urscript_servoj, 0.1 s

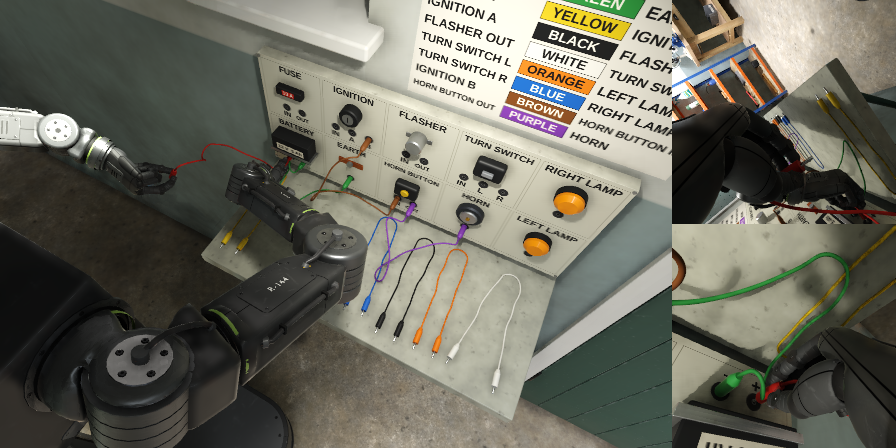R joints 65 16 -97 84 18 -52 -77, 613 19 79, 99 7 -14, -15 32 -93, 0, tips 12 33 105, 22 49 107, 6 43 105, -9 36 47, -18 35 43. L joints 55 78 -84 125 127 -25 -160, 417 163 161, 76 -51 -40, 63 72 30, 7, tips 13 -28 105, 20 -47 105, 5 -48 105, -8 -36 47, -19 -36 42. Torso joints 765. Base. Camera 85 -420 868, 47 27 -84, 48 -88 -1
servoj([1.1268, 0.2857, -1.6969, 1.4616, 0.3080, -0.9029, -1.3449]) # right
rq_move(255) # right
set_thumb([0.012, 0.033, 0.105]) # right
set_index([0.022, 0.049, 0.107]) # right
set_middle([0.006, 0.043, 0.105]) # right
set_ring([-0.009, 0.036, 0.047]) # right
set_little([-0.018, 0.035, 0.043]) # right
servoj([0.9655, 1.3673, -1.4682, 2.1775, 2.2114, -0.4355, -2.7841]) # left
rq_move(233) # left
set_thumb([0.013, -0.028, 0.105]) # left
set_index([0.020, -0.047, 0.105]) # left
set_middle([0.005, -0.048, 0.105]) # left
set_ring([-0.008, -0.036, 0.047]) # left
set_little([-0.019, -0.036, 0.042]) # left
set_torso([0.765])
set_base([0.000, 0.000, 0.0000])

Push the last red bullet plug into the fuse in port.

servoj([1.1329, 0.2749, -1.6953, 1.4244, 0.3249, -0.8783, -1.3614]) # right
set_thumb([0.013, 0.044, 0.101]) # right
set_index([0.018, 0.038, 0.104]) # right
set_middle([0.005, 0.039, 0.103]) # right
set_ring([-0.009, 0.036, 0.046]) # right
servoj([0.9652, 1.3658, -1.4677, 2.1751, 2.2132, -0.4366, -2.7854]) # left
rq_move(255) # left
set_thumb([0.014, -0.041, 0.101]) # left
set_index([0.018, -0.040, 0.103]) # left
set_middle([0.005, -0.043, 0.102]) # left
set_little([-0.018, -0.036, 0.042]) # left
set_base([0.000, 0.000, -0.0001])
